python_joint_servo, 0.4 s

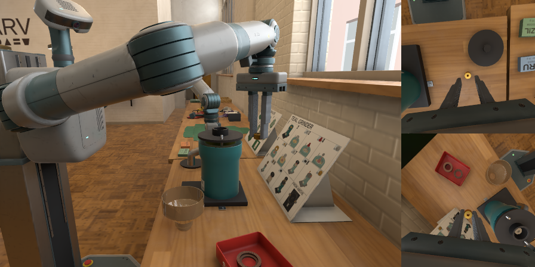R joints 104 29 -87 84 100 -101 -167, 666 -164 283, 1 0 -100, -69 73 -1, 24. L joints 109 45 -124 114 -86 66 69, 546 256 70, -1 0 -100, -7 100 0, 40. Torso joints 603. Base. Camera 508 -823 449, -1 97 -24, 100 0 -2
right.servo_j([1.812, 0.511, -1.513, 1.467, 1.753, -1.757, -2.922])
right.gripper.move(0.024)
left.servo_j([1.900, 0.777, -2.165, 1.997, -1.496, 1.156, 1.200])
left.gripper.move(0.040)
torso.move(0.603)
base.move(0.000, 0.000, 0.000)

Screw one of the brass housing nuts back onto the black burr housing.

right.servo_j([1.835, 0.417, -1.466, 1.663, 1.831, -1.757, -2.974])
right.gripper.move(0.014)
left.servo_j([1.859, 0.777, -2.173, 1.991, -1.538, 1.125, 1.367])
